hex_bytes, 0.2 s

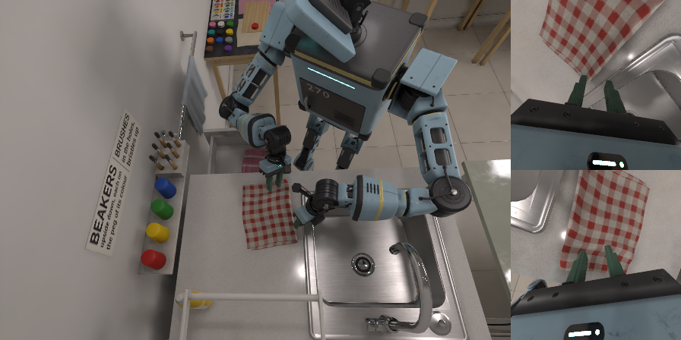R -40 993 429, -11 89 -45, -78 -36 -51, 33. L 50 988 282, -34 93 -12, 78 35 51, 33. Base. Camera 1975, -10 89 45, 99 11 0

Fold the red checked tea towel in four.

7EC8E67FB9088516F1B4384281A7AD7747B26A2B30800800800
